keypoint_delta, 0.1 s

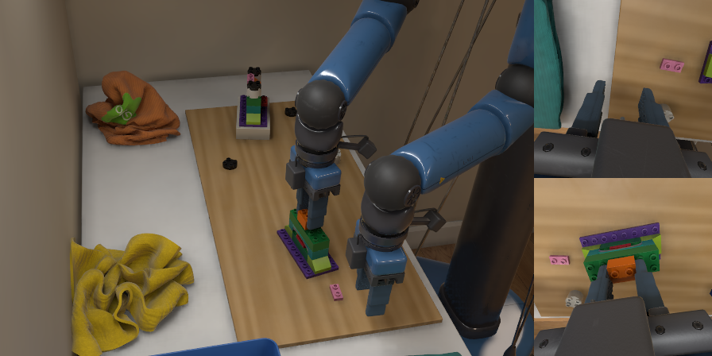R 101 727 850, 0 100 1, -40 -1 92, 31. L 188 748 685, 0 100 0, -17 0 98, 44. Base. Camera 825, 2 61 79, 100 -4 0

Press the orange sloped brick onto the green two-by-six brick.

R500503500487499527512499471 L500500500 B500500500
